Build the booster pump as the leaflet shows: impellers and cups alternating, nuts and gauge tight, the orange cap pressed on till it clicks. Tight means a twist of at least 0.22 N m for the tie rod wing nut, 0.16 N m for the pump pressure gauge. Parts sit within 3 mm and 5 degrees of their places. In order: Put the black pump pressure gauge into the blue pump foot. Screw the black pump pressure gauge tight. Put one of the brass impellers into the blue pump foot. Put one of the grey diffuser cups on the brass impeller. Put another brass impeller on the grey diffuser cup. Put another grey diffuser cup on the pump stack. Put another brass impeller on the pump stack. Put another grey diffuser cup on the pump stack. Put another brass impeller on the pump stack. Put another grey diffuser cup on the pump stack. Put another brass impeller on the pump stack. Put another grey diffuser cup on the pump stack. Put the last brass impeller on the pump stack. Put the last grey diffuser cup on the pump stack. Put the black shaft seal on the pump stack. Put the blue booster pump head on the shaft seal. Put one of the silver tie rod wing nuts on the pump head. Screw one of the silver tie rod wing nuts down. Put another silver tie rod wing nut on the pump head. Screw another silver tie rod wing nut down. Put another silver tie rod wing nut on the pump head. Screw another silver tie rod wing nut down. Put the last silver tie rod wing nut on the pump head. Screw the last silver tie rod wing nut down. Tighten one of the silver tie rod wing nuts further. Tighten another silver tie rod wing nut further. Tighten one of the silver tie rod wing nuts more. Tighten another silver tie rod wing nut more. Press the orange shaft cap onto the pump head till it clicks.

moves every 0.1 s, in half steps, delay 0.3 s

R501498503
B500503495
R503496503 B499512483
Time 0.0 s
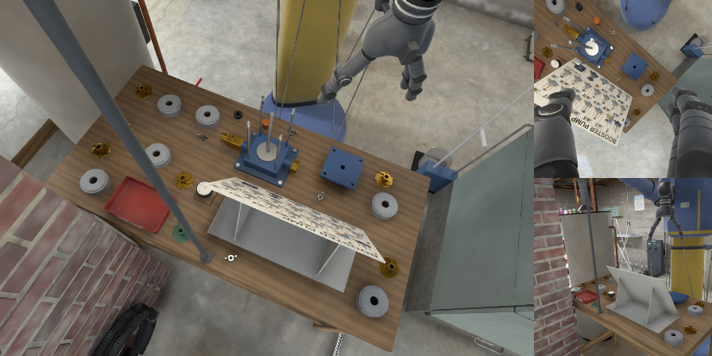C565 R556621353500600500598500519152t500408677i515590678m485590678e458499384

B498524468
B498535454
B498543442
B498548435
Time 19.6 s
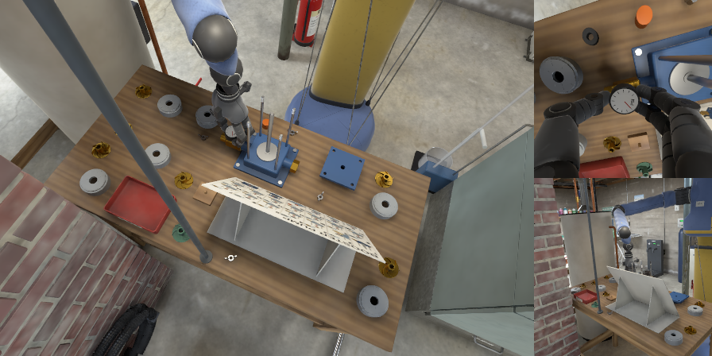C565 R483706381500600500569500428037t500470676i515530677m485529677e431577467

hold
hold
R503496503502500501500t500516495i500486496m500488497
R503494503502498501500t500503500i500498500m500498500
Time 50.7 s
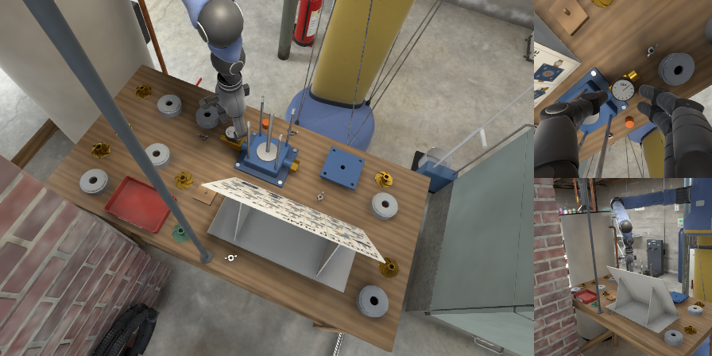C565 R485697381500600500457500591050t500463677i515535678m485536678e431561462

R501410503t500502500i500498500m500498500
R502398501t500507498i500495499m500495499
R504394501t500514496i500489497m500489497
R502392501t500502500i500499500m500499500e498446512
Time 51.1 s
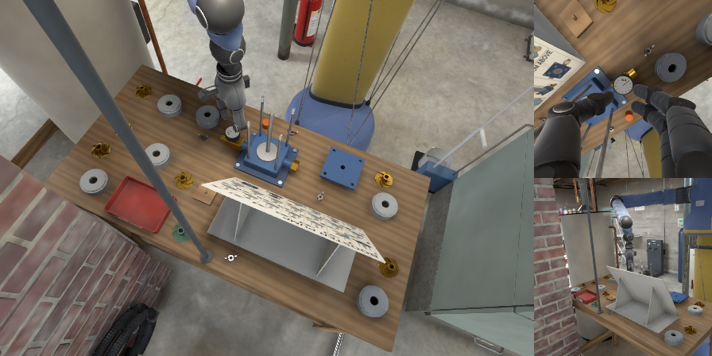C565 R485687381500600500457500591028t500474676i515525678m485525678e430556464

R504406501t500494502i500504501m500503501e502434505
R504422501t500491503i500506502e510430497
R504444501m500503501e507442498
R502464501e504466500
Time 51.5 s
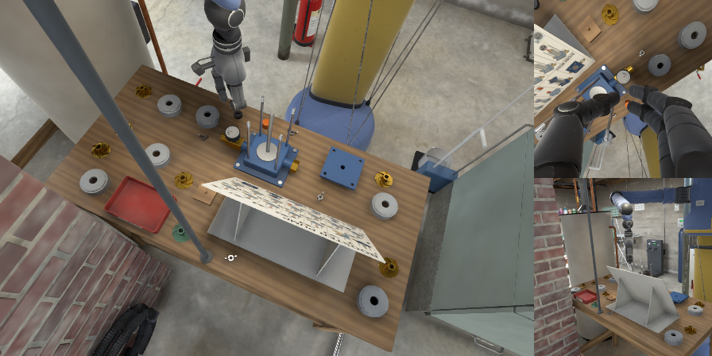C565 R485664381500600499457501590011t500484674i515518676m485518676e429546469

R502482501e503486499
hold
hold
hold
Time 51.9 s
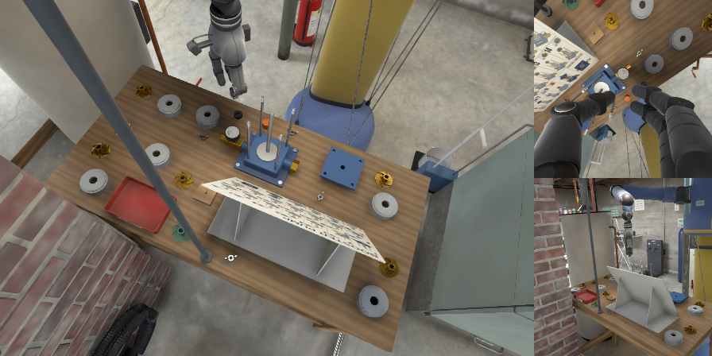C565 R485652381500600500457500590025t500475676i515523678m485523678e430533469

B499500499
B493503492
B481508478
B468513463
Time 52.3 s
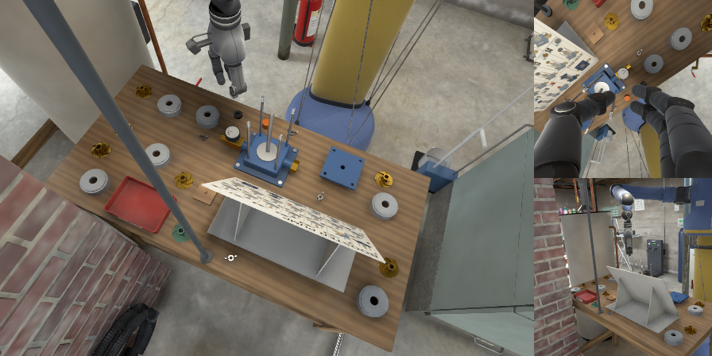C565 R485652381500600500457500591025t500475677i515523678m485523678e430533469

B458517451
B450520442
B447522438
B448522439
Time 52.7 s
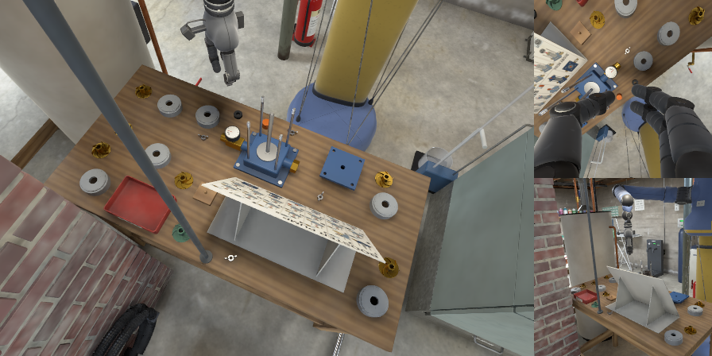C565 R480652396500600501464499593025t500475677i515523678m485523678e432532489

B453520443
B461517453
B471512466
B484506481
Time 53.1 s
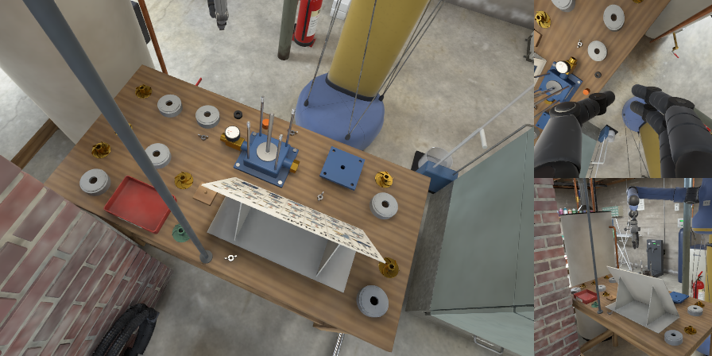C565 R474651445500600500481500598025t500475677i515523678m485523678e442532542

hold
hold
hold
hold
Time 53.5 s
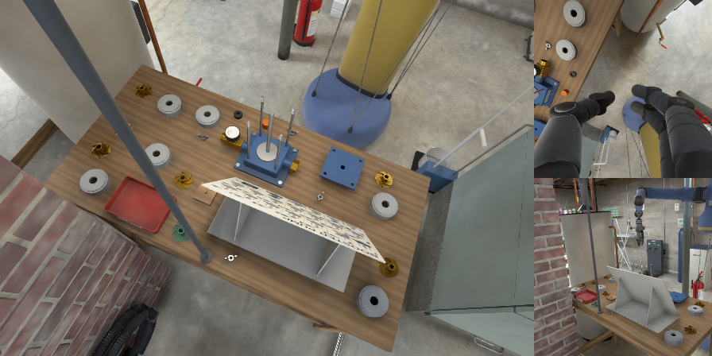C565 R475651470500600500491500600025t500475677i515523678m485523678e453533570

R510490508
hold
hold
hold
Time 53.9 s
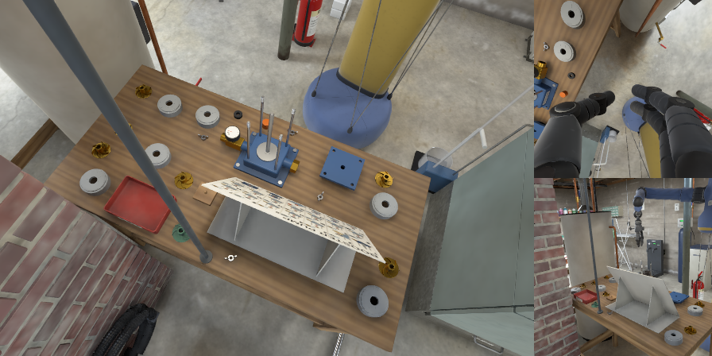C565 R473652470500600500492500600025t500475677i515523678m485523678e453533572

R503498499
R502490501
R500484500499498502500
R493484495496496505500
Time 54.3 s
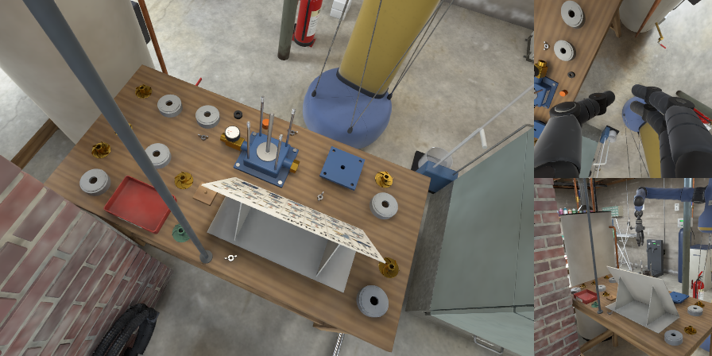C565 R474652471500600500492500600025t500475677i515523678m485523678e453533571

R482490491493492508500
R468504484489484513500
R452520475486478520500
R437542468481474527500
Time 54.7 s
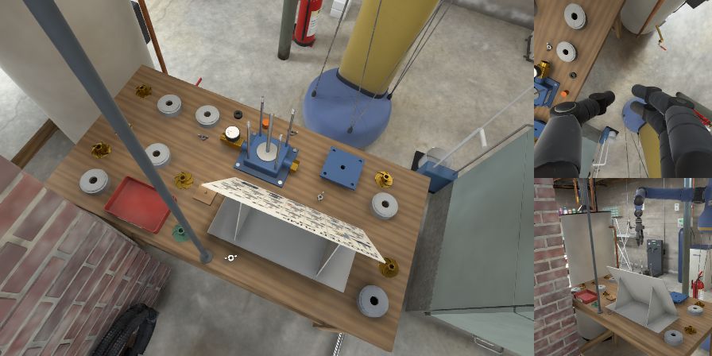C565 R473650470498600499490501600025t500475677i515523678m485523678e453532572

R427560462479470533500e495534519
R421568460480468537500e495540519
R421568460479468539500e495546519
R421570460481468540500
